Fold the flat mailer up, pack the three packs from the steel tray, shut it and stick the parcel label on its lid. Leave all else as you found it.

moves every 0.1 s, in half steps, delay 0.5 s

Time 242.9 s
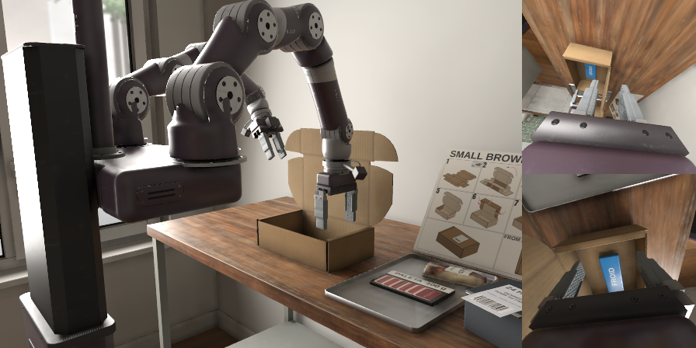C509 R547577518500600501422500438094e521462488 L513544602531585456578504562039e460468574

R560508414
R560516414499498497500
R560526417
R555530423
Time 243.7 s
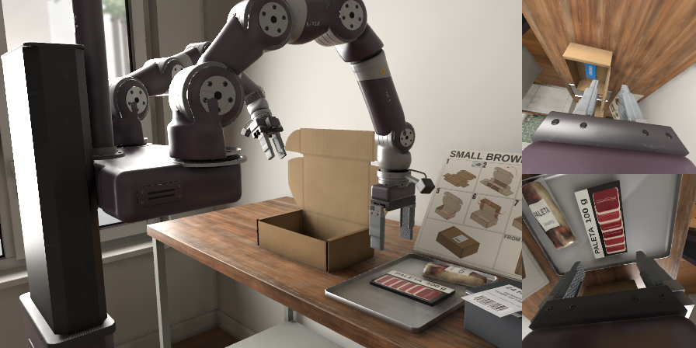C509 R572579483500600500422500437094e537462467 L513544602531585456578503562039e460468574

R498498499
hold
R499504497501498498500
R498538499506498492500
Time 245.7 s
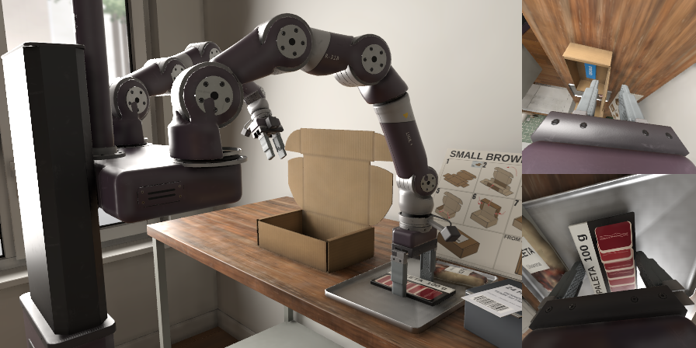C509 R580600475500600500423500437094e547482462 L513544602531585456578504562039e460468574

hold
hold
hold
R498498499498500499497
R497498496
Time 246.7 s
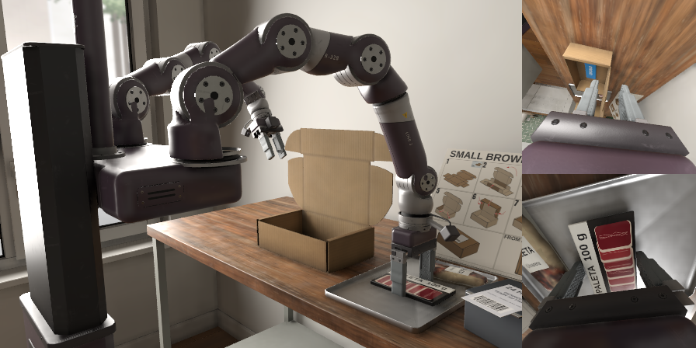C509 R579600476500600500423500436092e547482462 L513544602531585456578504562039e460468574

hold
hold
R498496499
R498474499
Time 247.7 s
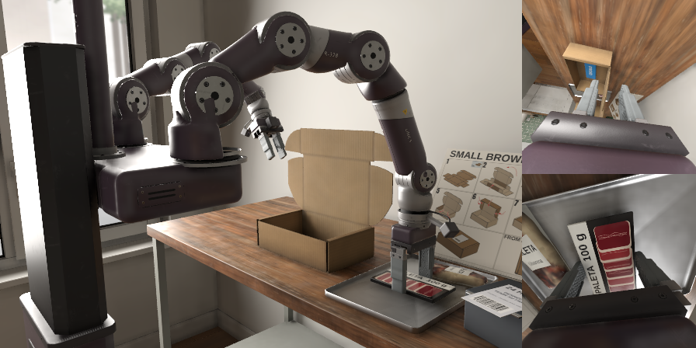C509 R579597476500600500423500436090e547481463 L513544602531585456578504562039e460468574

R446444571
R440468579
R435488588
R431502590
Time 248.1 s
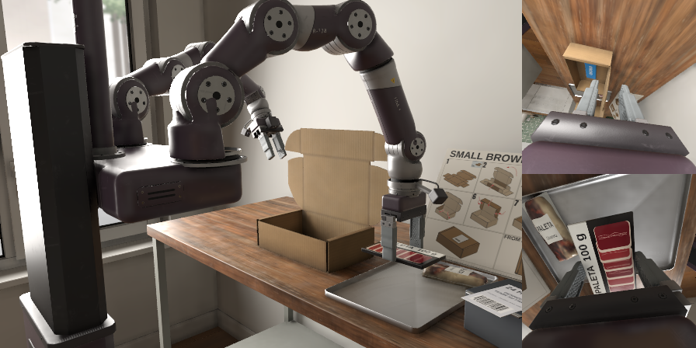C509 R573578483501600500422500437090e538463466 L513544601531585456578504562039e460468574

R430504592
R430504592
R429504594
R429506594
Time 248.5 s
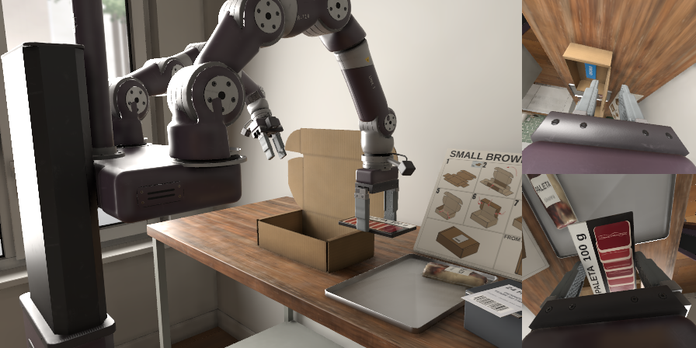C509 R563571497501600499422500437090e531457472 L513544602531585456578504562039e460468574

R432504593
R432504593
R435504588
R457502554
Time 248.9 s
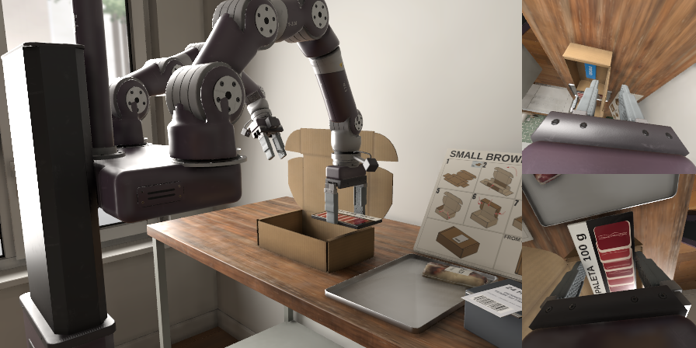C509 R549572516500600499422500437090e523458484 L513544602531585456578504562039e460468574

R482500520
hold
hold
hold
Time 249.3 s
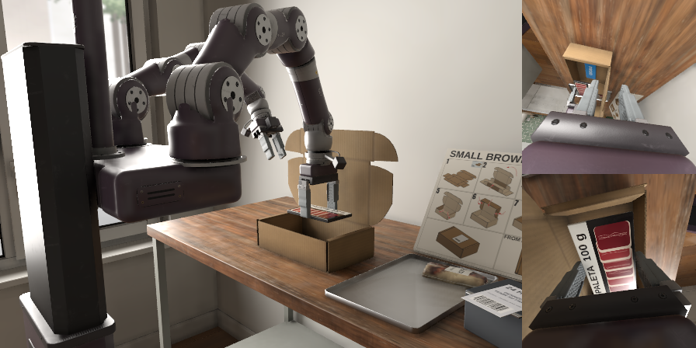C509 R535573536500600499422500437090e513463495 L513544602531585456578503562039e460468574

hold
R500542500
R501584498
R502600496
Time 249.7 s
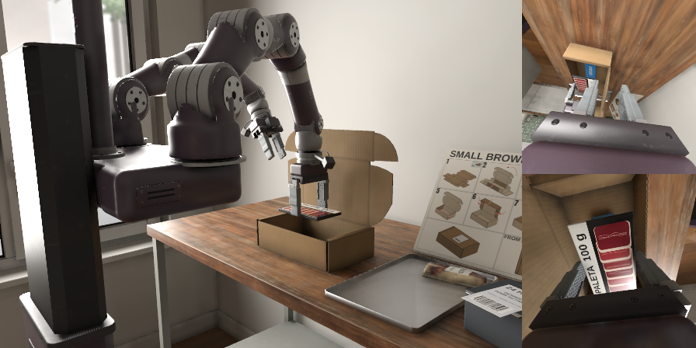C509 R531574540500600499422500437090e510465498 L513544602531585456578503562039e460468574

R502586496503502499500
R500562496
R499536497503500499504
R499514497
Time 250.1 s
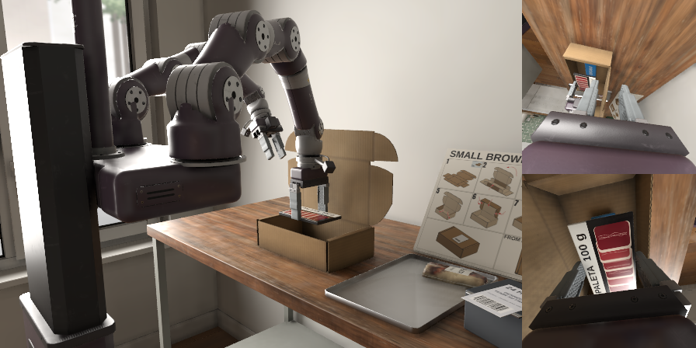C509 R531579541500600499422499437090e510467499 L513544602531585456578503562039e460468574

R499504497500500500500
R499500497
hold
hold
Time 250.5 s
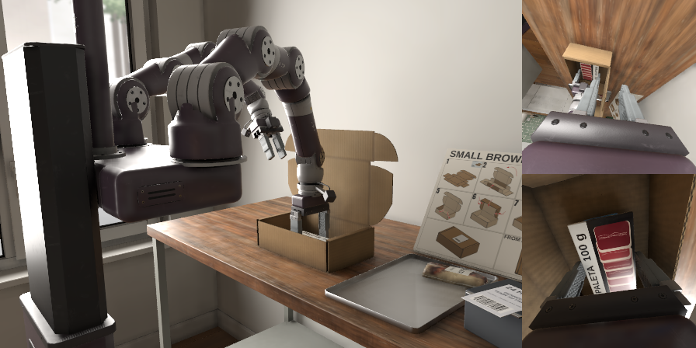C509 R532595541500600500422500438093e513481503 L513544602531585456578504562039e460468574

hold
hold
hold
R502498496
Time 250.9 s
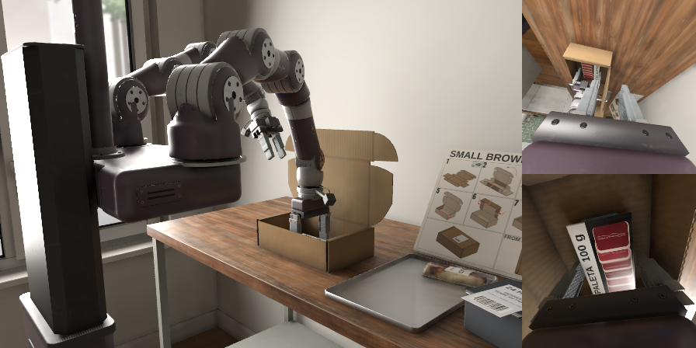C509 R531597541500600500422500438094e513483503 L513544602531585456578504562039e460468574

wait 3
R499470497
R499442497
R501418494
R506414485500500500482
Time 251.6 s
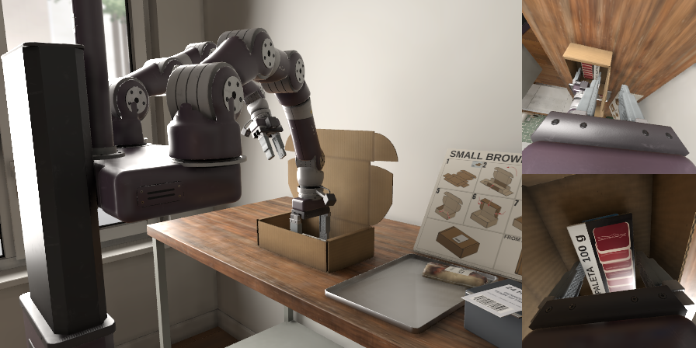C509 R532597541500600500422500438094e513483503 L513544602531585456578504562039e460468574

R524432468
R546458448
R563482429
R571492422
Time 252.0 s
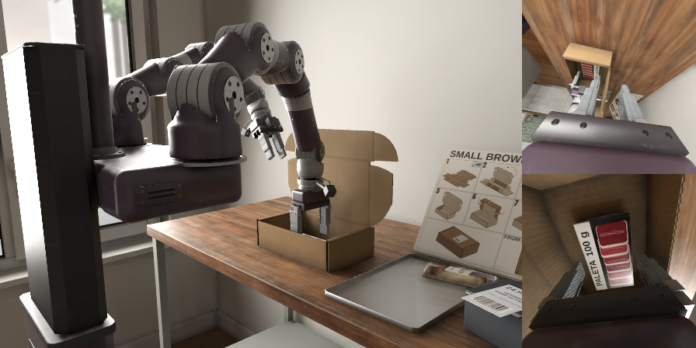C509 R532589541500600500422500438094e512479502 L513544602531585456578504562039e460468574

R572498421
R573498419
R573498419
R573498419
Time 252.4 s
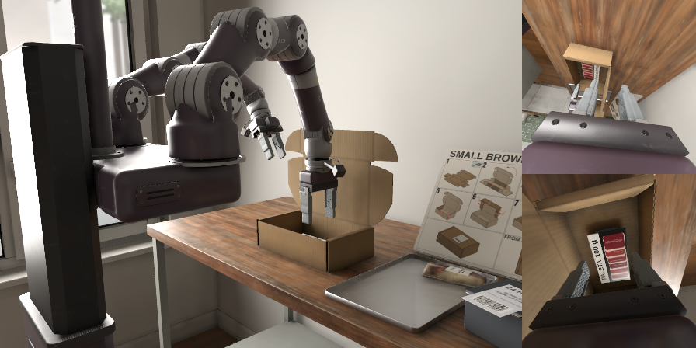C509 R538577533500600501422501438076e514466496 L513544602531585456578504562039e460468574

R573498419
R575498420
R574498422
R573498423
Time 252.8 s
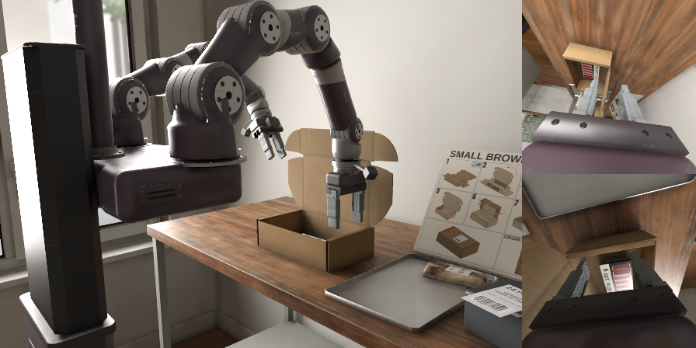C509 R554577517500600501422500438076e524464487 L513544602531585456578504562039e460468574

R578502431498496499500
R583506442498492499500
R591514461499488497500
R598520478501484498500
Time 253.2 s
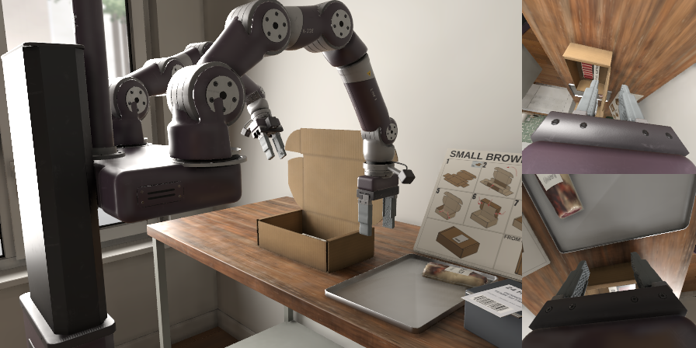C509 R569577502500600501422500438076e533464477 L513544602531585456578503562039e460468574

R602524484501482498500
R597524488499482497500
R561516492
R522506496499496497500
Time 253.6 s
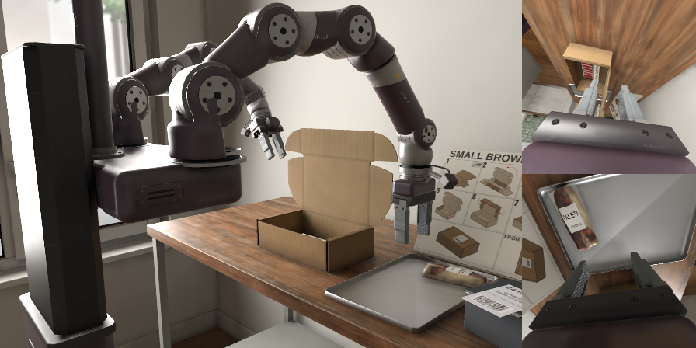C509 R586577489499600500424500435076e542469468 L513544602531585456578503562039e460468574

hold
hold
hold
hold
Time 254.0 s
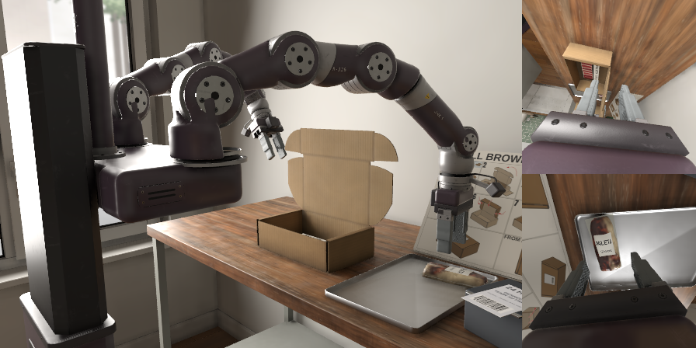C509 R606582486499600500433500426076e551485464 L513544602531585457578503562039e460468574

R498498499
hold
R496522500
R494568503
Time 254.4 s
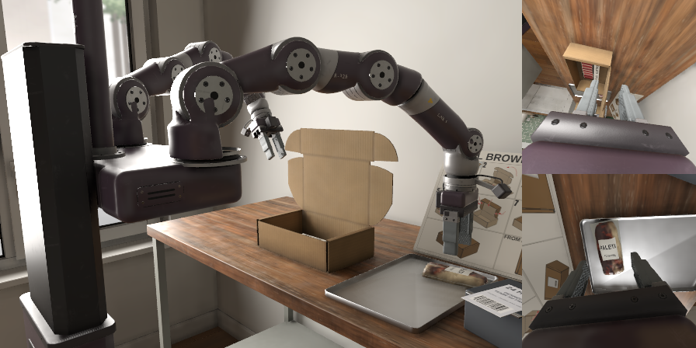C509 R607582486500600500433500426076e551489464 L513544601531585456578503562039e460468574

R494588503
R496572503
R498542499501498498487
R496518498
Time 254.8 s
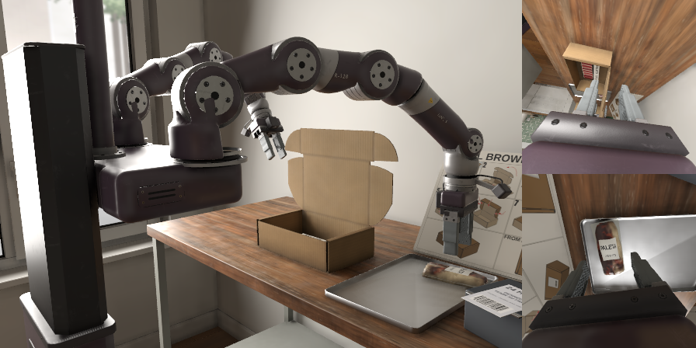C509 R607584486500600500433500426076e552490464 L513544601531585456578503562039e460468574

R496504498
hold
hold
R498498499
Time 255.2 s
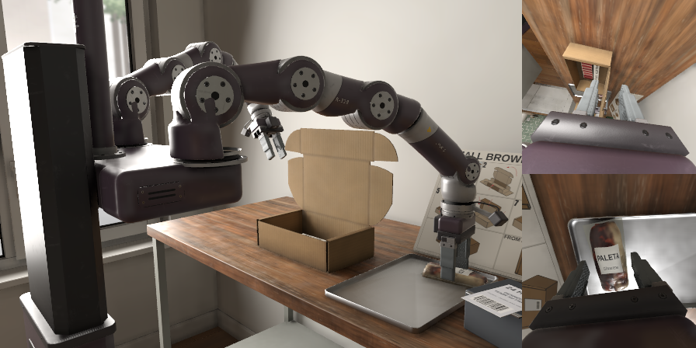C509 R606598487500600500433500426075e552503465 L513544602531585456578504562039e460468574

hold
hold
hold
hold
hold
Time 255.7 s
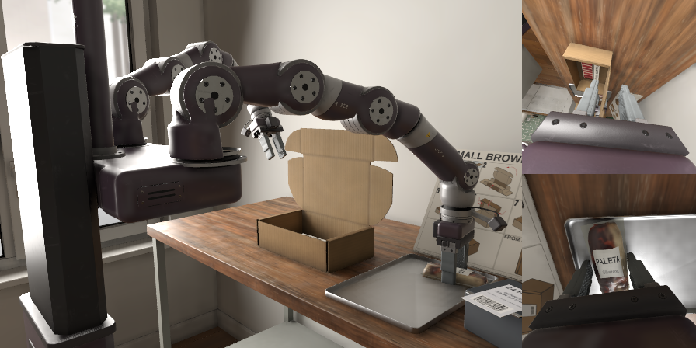C509 R606600487500600500434500425063e551505465 L513544602531585456578504562039e460468574

R496498500
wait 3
R497496496501502503497
R498498495
R500498496500500500497
hold
R496498500500500500497
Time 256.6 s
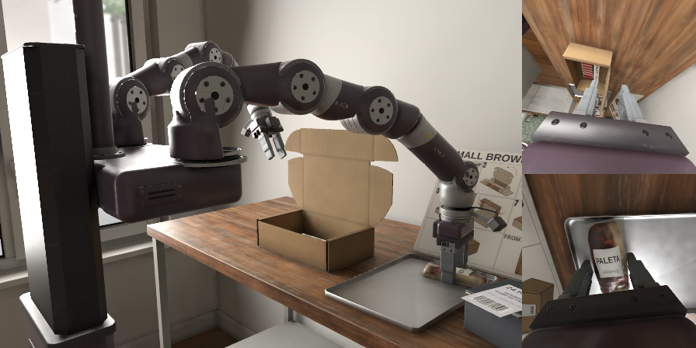C509 R606600487501600500434500425063e551505465 L513544602531585456578504562039e460468574

R496498500
R496498498500500500497
hold
hold
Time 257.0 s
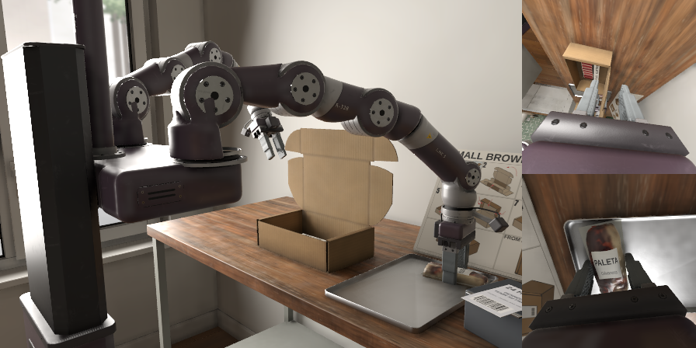C509 R606600486500600500433500425057e552506464 L513544601531585456578504562039e460468574

R498494499
R498474499
R496452500
R482436499500504500500
R462432498500508500500
R439428499500510500500
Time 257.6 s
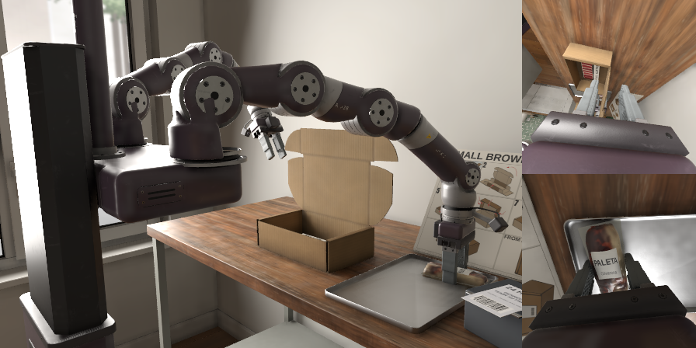C509 R606600486499600500433500426055e552506464 L513544602531585456578504562039e460468574

R421430499500514500500
R414430499499514502500
R414434504499514502500
R416446516499512502500
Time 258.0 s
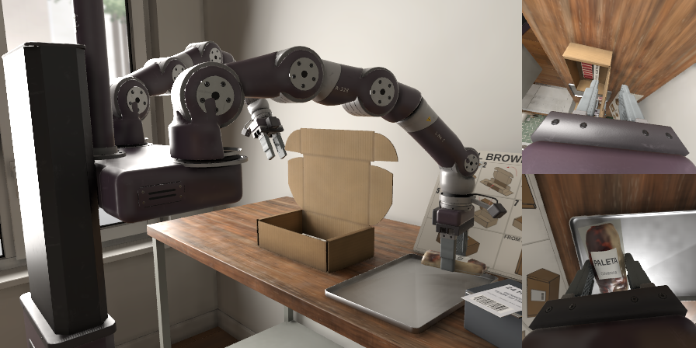C509 R604591487500600500432500427055e552496465 L513544601531585456578504562039e460468574

R419460534499510502500
R422478553
R424492570
R426502578
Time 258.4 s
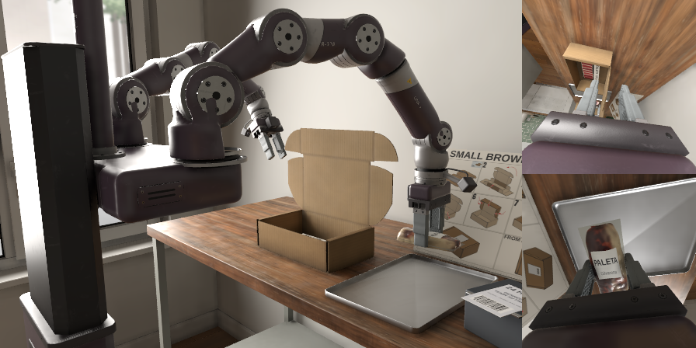C509 R589577487500600500426500433055e545473465 L513544602531585456579504562039e460468574

R428502579
R428502579
R425502580
R425502580
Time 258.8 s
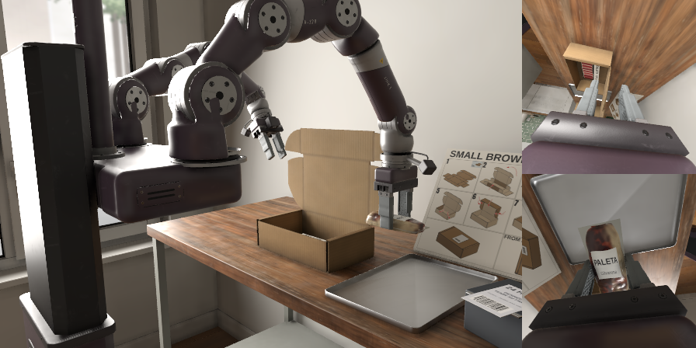C509 R572570495500600500422500438055e535460470 L513544601531585456578504562039e460468574

R428502579
R428502579
R427502581
R427502581
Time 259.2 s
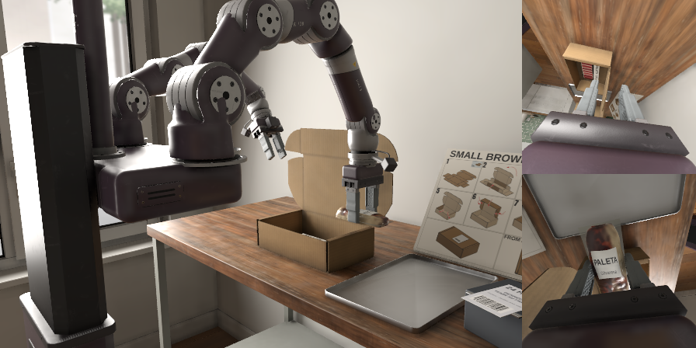C509 R558571511500600499422500438055e527459480 L513544602531585456578504562039e460468574

R433502575
R457500547
R483498518
hold
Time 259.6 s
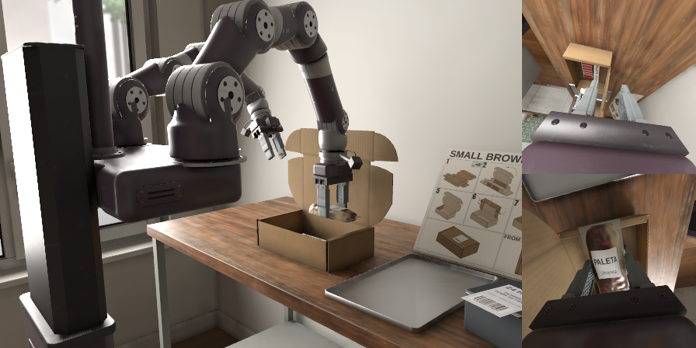C509 R543572528500600499422499438055e518461490 L513544602531585456578504562039e460468574

hold
R499498497502500501500
hold
hold
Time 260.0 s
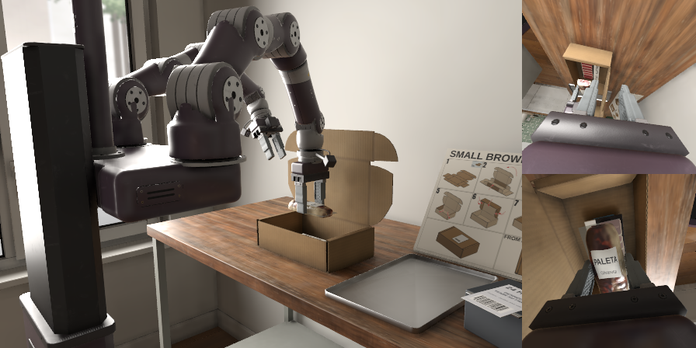C509 R531573541500600499422500438055e510465498 L513544602531585456578504562039e460468574

hold
hold
R502498496
R503498495
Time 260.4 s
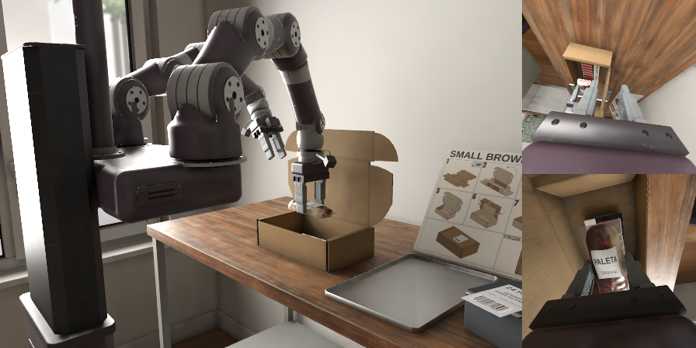C509 R531573541499600500422500438055e510465498 L513544602531585456578504562039e460468574

hold
hold
hold
R497538496
R497578496
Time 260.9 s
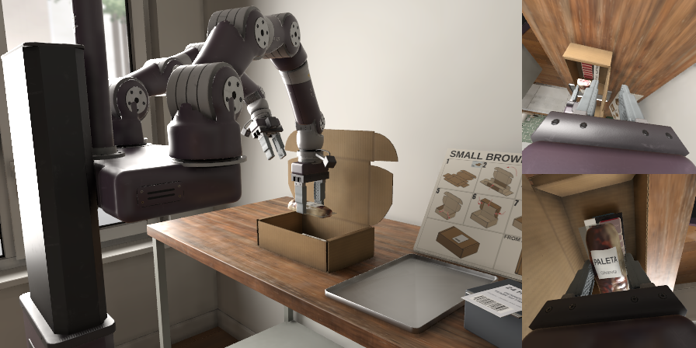C509 R532573541499600500422500438055e510465498 L513544602531585456578504562039e460468574

R497592496
R499578497501500498500
R497556496
R497534496501500498517
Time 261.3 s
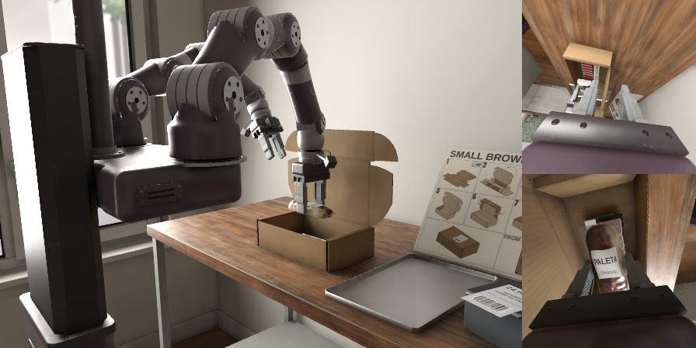C509 R532573541500600500422500438055e510465498 L513544602531585456578504562039e460468574

R499514497
hold
hold
hold
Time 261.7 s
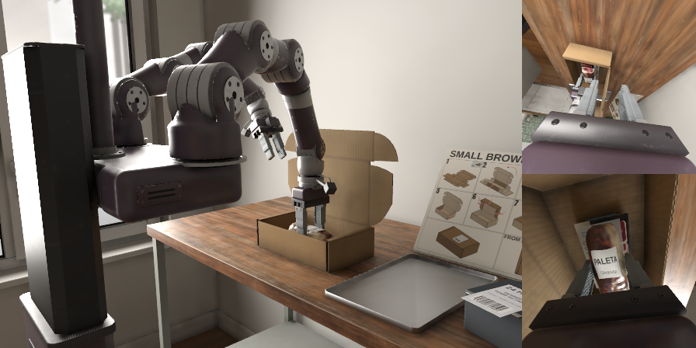C509 R532591540500600499422499438055e512478502 L513544602531585456578504562039e460468574

hold
R499472497
R499442497500500500488
R500420496505500498500
R500416491513500493500
